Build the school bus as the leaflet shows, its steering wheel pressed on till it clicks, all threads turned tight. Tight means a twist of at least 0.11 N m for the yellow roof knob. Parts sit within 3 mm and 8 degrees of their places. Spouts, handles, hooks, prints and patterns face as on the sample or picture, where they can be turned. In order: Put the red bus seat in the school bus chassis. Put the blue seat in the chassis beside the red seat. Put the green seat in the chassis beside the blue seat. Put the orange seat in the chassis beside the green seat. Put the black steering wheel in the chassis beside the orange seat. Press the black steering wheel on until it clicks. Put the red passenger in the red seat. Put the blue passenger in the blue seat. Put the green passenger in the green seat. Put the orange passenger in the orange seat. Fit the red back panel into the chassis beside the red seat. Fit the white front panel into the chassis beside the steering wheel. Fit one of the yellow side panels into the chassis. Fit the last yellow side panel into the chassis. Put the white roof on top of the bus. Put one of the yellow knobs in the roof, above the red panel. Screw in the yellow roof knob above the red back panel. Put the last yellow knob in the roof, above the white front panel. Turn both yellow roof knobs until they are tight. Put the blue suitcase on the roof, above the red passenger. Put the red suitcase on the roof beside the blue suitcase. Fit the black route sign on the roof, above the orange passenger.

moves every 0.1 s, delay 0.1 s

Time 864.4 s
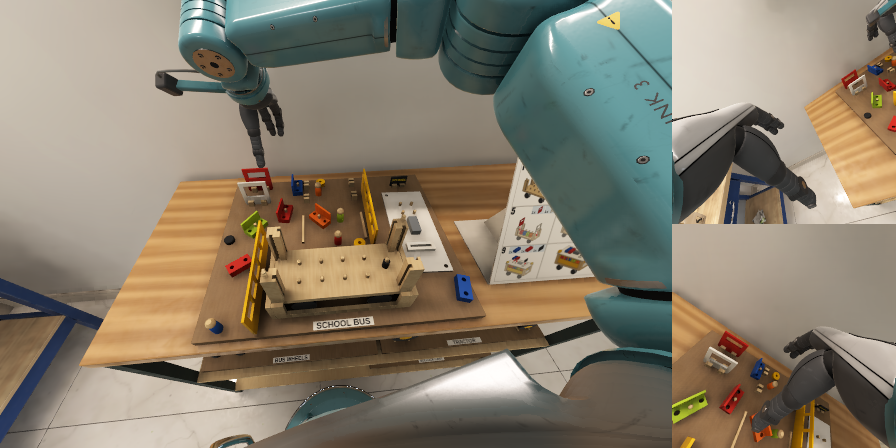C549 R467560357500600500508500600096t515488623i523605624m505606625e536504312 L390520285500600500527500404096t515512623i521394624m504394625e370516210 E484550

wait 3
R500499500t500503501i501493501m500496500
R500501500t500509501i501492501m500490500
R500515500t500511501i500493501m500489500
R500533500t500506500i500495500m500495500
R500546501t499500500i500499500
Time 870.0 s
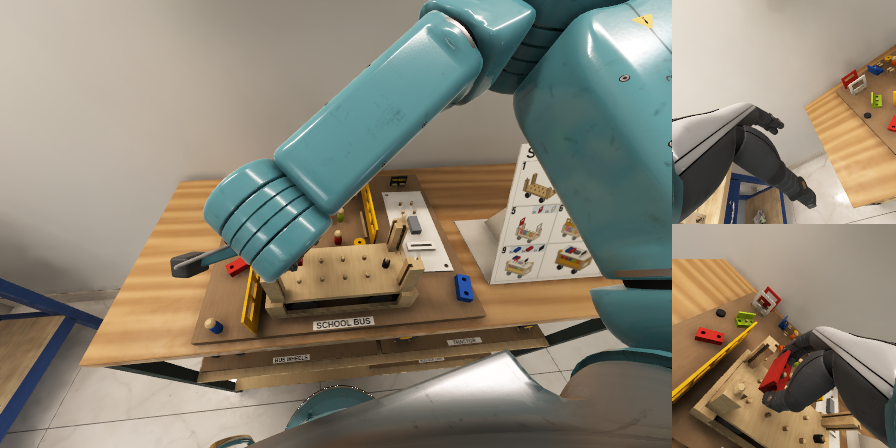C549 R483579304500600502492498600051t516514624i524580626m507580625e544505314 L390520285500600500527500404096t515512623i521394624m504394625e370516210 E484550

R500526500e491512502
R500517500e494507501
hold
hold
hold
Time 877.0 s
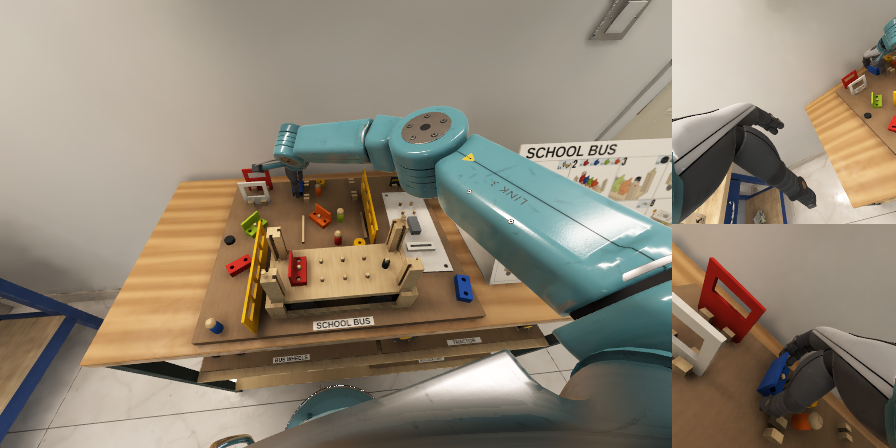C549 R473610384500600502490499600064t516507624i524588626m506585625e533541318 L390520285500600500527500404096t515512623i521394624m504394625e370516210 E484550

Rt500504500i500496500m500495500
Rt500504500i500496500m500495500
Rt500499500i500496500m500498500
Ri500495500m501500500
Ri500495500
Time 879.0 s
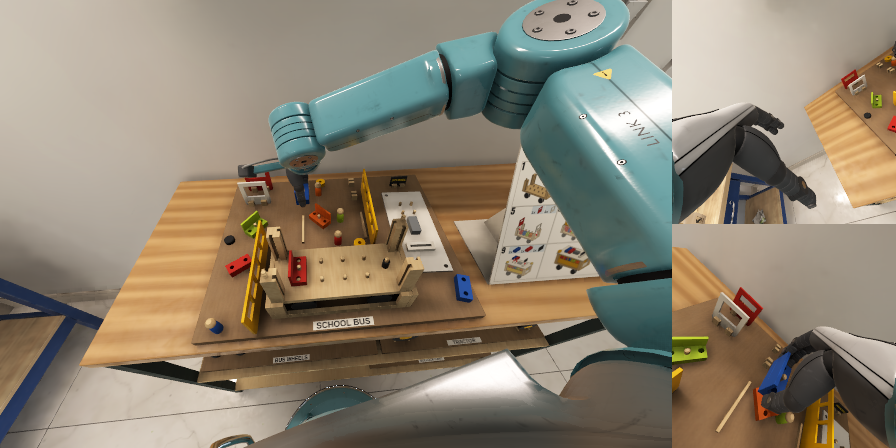C549 R483586348500600503491497600051t515511625i524577625m506577625e555516320 L390520285500600500527500404096t515512623i521394624m504394625e370516210 E484550

R515498446e504489497
R515501447e497493497
R514503449e494494498
R513506453e490499499
R511507460e485500498
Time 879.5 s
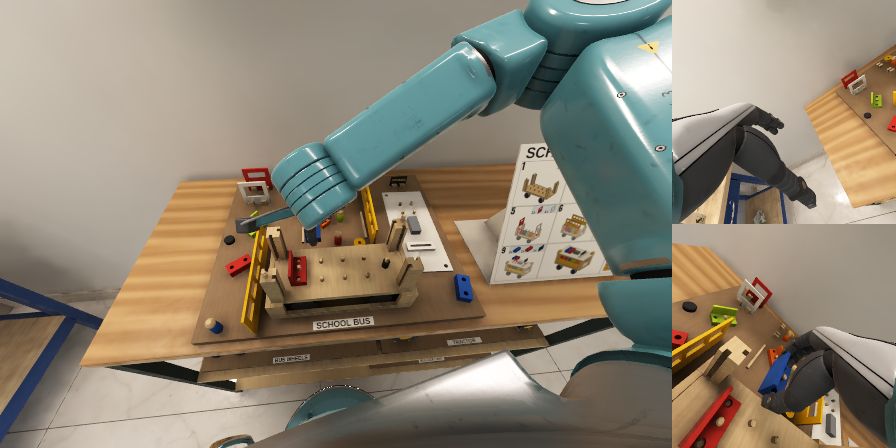C549 R490584320500600503491497600051t515511625i524577625m506577625e556510318 L390520285500600500527500404096t515512623i521394624m504394625e370516210 E484550

R508510470
R505511480
R503509489
R501505496
hold
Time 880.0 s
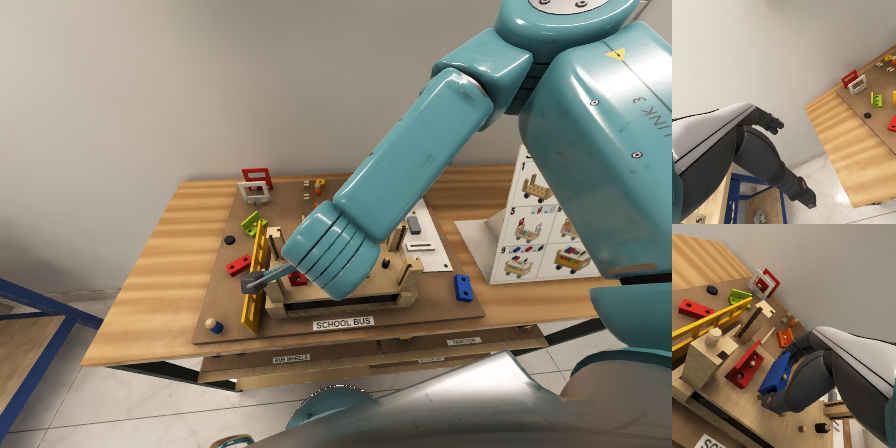C549 R494589306501600502491498600051t515511625i524577625m506577625e550512318 L390520285500600500527500404096t515512623i521394624m504394625e370516210 E484550

hold
R500500500500501500500
hold
hold
R500501500499500501500
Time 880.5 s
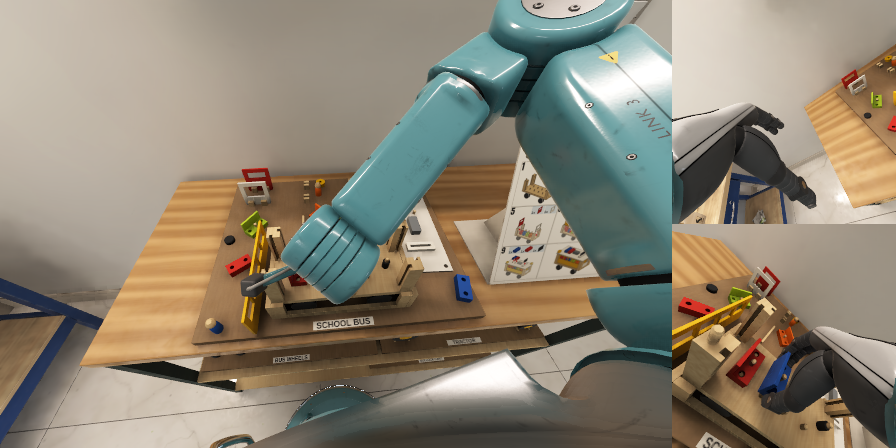C549 R494590306501600502492498600051t515511625i524577625m506577625e550512318 L390520285500600500527500404096t515512623i521394624m504394625e370516210 E484550

R499503499498501501500
R500504499
R500504500
R500506500
R500507500
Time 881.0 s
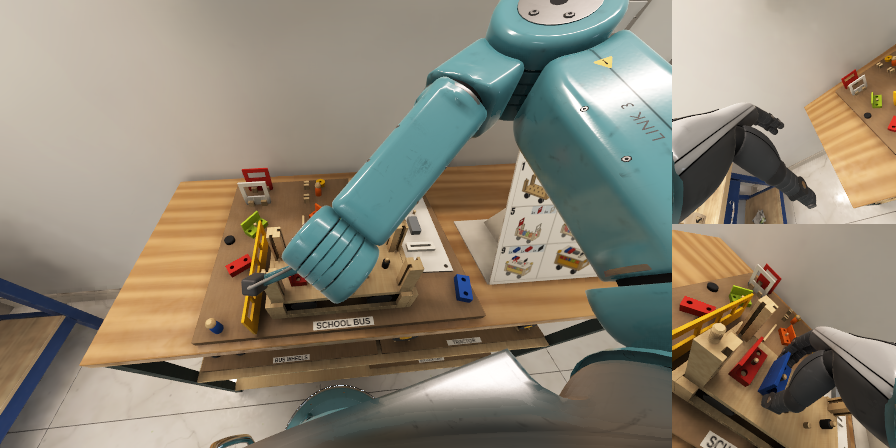C549 R494591305500600500493500600051t515511625i524577625m506577625e550514319 L390520285500600500527500404096t515512623i521394624m504394625e370516210 E484550

R500507500
R500508500
R500507500
R500505500
hold
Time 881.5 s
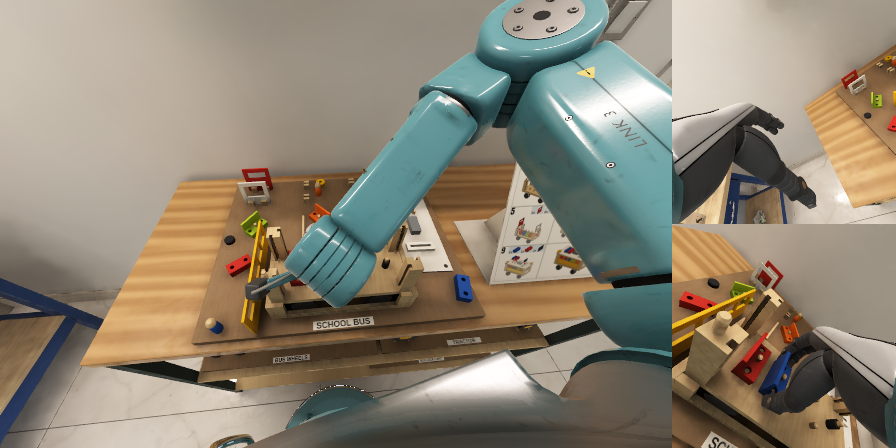C549 R494594305500600500493500600051t515511625i523577625m506577625e549516319 L390520285500600500527500404096t515512623i521394624m504394625e370516210 E484550

hold
R500501499
R500499499
hold
R500499500
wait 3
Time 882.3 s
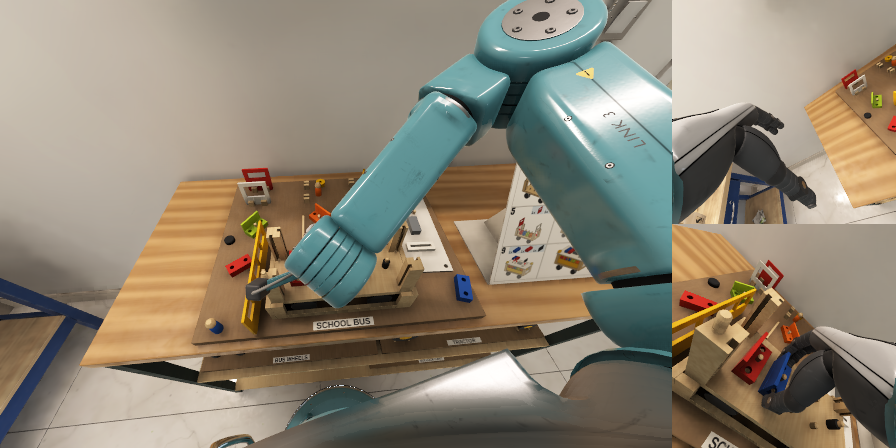C549 R494594305500600500493500600051t515511624i523577625m506577625e549516319 L390520285500600500527500404096t515512623i521394624m504394625e370516210 E484550

Rt501509499i500496499m500496499
R500498499t500501500i500500501m500499500
Rt500499500i500501500m500501500
Rt500498500i500501500m500502500
Rt500498500i500502500m500502500
Rt500497500i500503500m500502500
R500499501t500496500i500507500m500507500
R500498501t500498500
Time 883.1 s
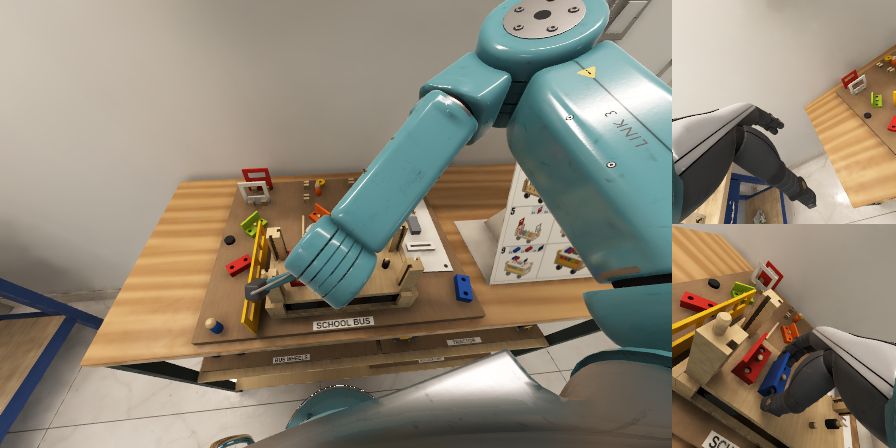C549 R494594305500600500493500600058t515508625i524581626m506581625e549516319 L390520285500600500527500404096t515512623i521394624m504394625e370516210 E484550

R500492500
R500485500e505487497
R497475502500498500500e507481494
R493468506500496500500t500501500
R485464513500492500500
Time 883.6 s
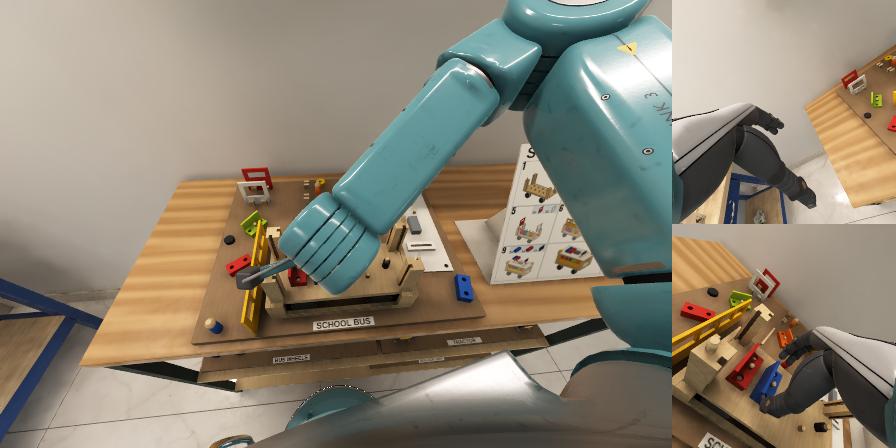C549 R493585306500600500491500600065t515506624i524586625m507587625e551511318 L390520285500600500527500404096t515512623i521394624m504394625e370516210 E484550

R478465519501488500500
R472471524501484500500
R469478526501482501500
R468486527502482501500e502501501
R468492528502482501500e497505502
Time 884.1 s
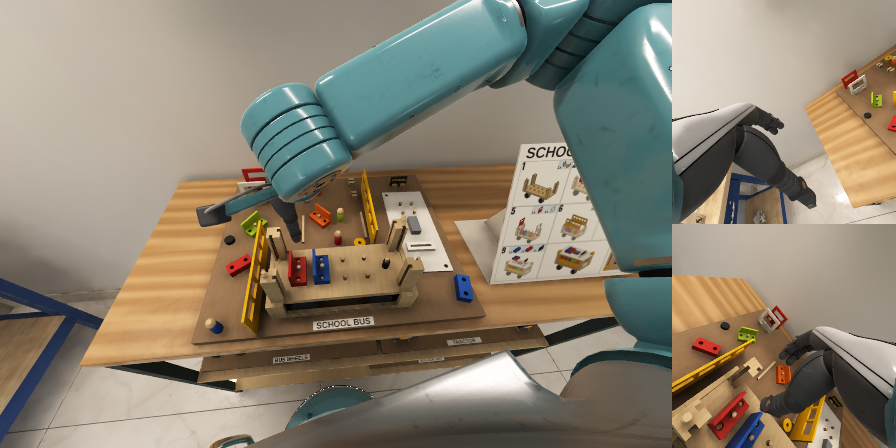C549 R480570317499600501466498594064t515507624i524586625m506587625e557505316 L390520285500600500527500404096t515512623i521394624m504394625e370516210 E484550

R467497528502481501500e494508503
R467502528501481501500e493513505
R468507527501482501500
R468512527501482501500
R467519527501481502500
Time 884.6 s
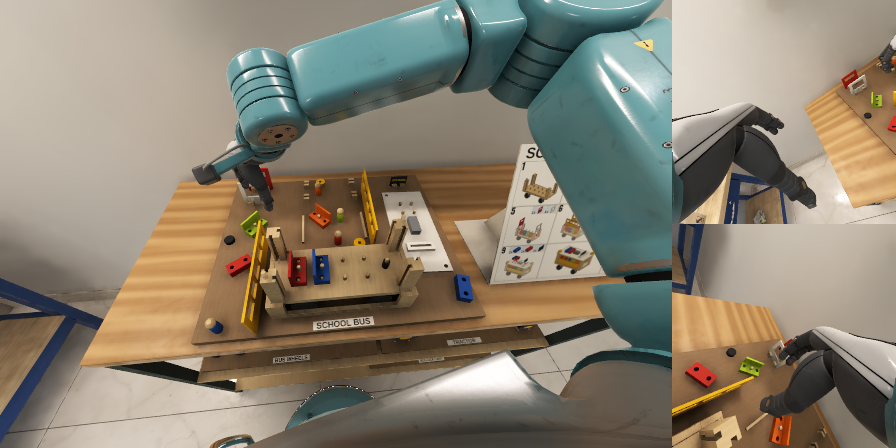C549 R463570332498600503437496578064t515507624i524586625m506587625e553510318 L390520285500600500527500404096t515512623i521394624m504394625e370516210 E484550

R468525527501482502500
R473532523501484501500
R478537518501487501500e481529502
R484537512501491501500e485523500
R490533507501495501500
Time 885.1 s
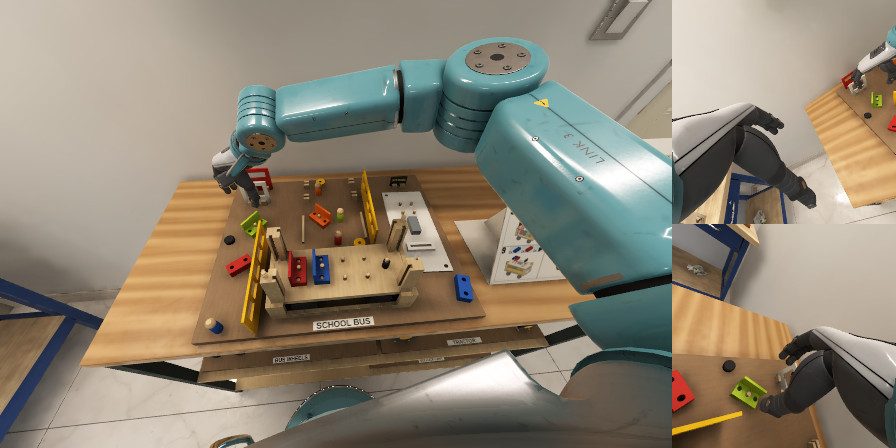C549 R449585345495600503418494557064t515507624i524586625m506587625e543524320 L390520285500600500527500404096t515512623i521394624m504394625e370516210 E484550

R495527503
R498521501500499500500
R500512500
R500504500
hold
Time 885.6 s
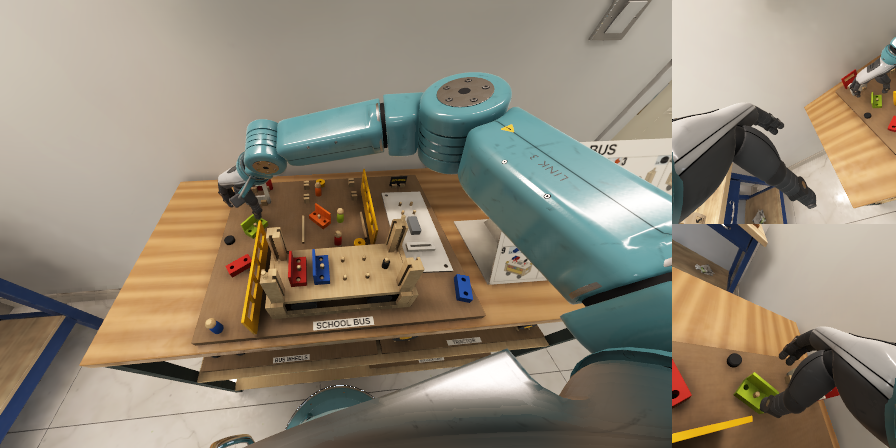C549 R447596346495600503416494554064t515507624i524586625m506587625e540532320 L390520285500600500527500404096t515512623i521394624m504394625e370516210 E484550

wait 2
Rt500505500i500495500m500494500
R500501500t500511500i500489500m500489500
R500502500t500511500i500488500m500488500
R500502500t500511500i500488500m500488500
R500502500t500510500i500488500m500488500
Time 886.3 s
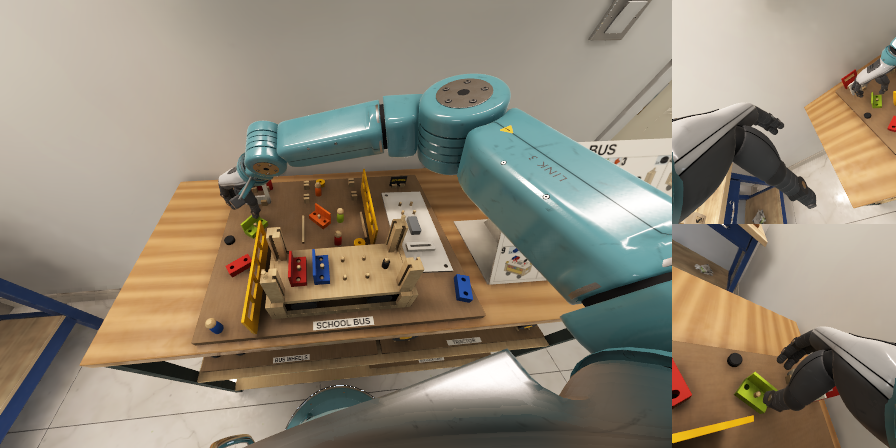C549 R446596346495600503416494554043t515517625i524575626m506575625e540532320 L390520285500600500527500404096t515512623i521394624m504394625e370516210 E484550

R500503500t500510500i500492500m500490500
R500508500t500509500i500494500m500494500
R500513500500500501500t500504500i500497500m500497500
R500515500t500501500
R501514500t501505499i500496499m500497499
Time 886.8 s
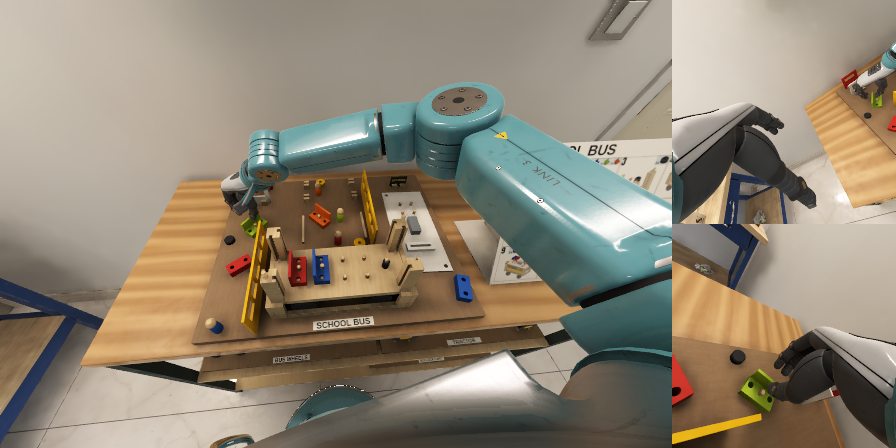C549 R446600346494600503416493554020t515529625i524564626m506564626e540535320 L390520285500600500527500404096t515512623i521394624m504394625e370516210 E484550

R500510500t500502500i500499500m500499500
R500508500t500501500
Rm500501500
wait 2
Ri500494500m500495500
hold
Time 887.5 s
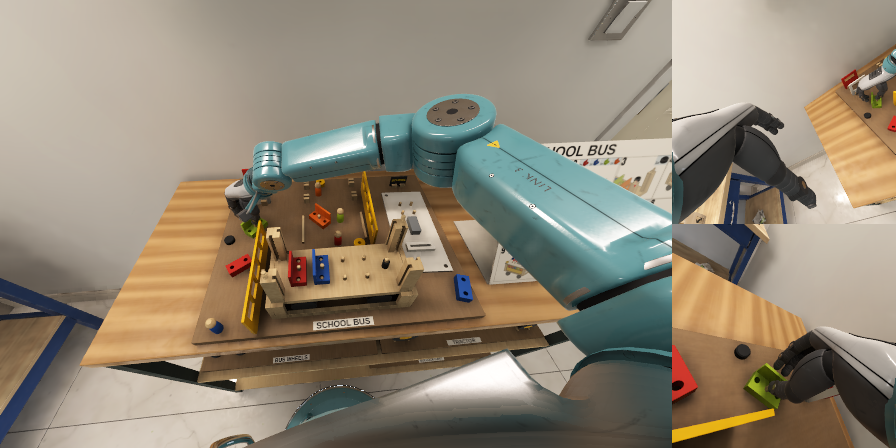C549 R447604346494600503416493554017t515530624i524563626m506563625e539538320 L390520285500600500527500404096t515512623i521394624m504394625e370516210 E484550

Ri500494500m500495500
Ri500494500m500495500
Ri500494500m500495500
Ri500494499m500495500
Rt500502500i499497499m500499500
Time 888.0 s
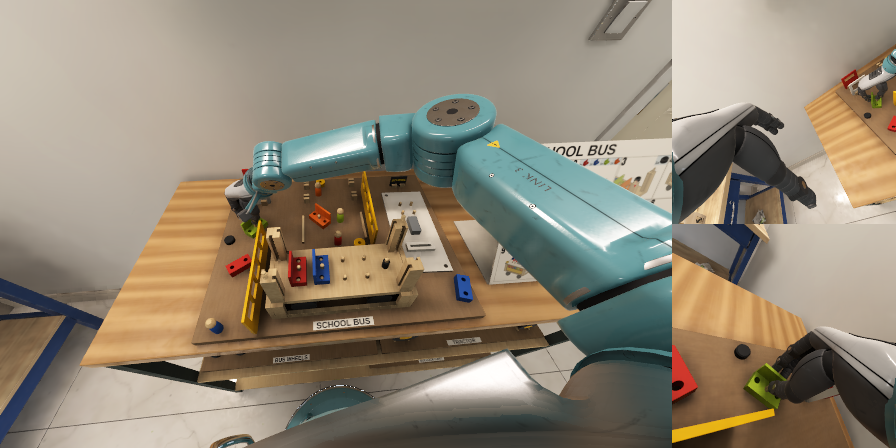C549 R447604346494600503416493554010t515530625i524555626m507555625e539538320 L390520285500600500527500404096t515512623i521394624m504394625e370516210 E484550

Rt501509498i499496498m500498498
Rt501515496i498494498m499496498
Rt502518494i498491496m499494496
Rt501513496i498493497m499496497
Rt501507498i499496498m500498499
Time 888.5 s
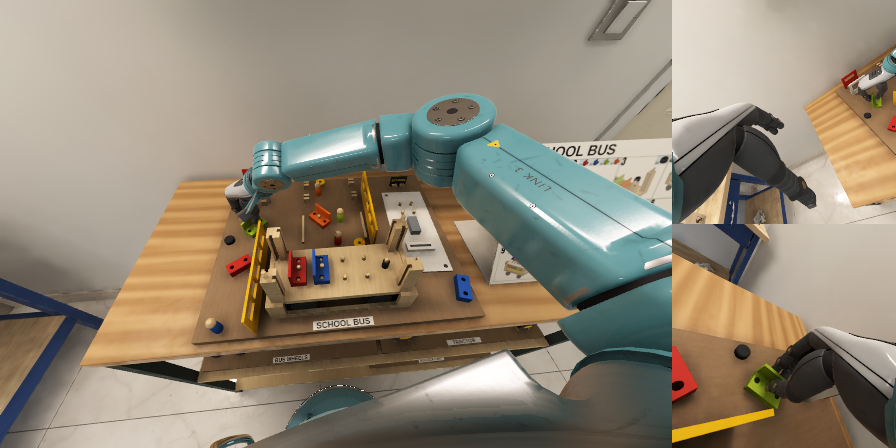C549 R447604346494600503416493554007t515532624i524553626m506554625e539538320 L390520285500600500527500404096t515512623i521394624m504394625e370516210 E484550

Rt501504499i499497499m500498500
Rt501505499i499496499
Rt501506499i499495499m500496499
R500499500t501508498i499494498m500496498
R500491500t501509497i498494498m500495498
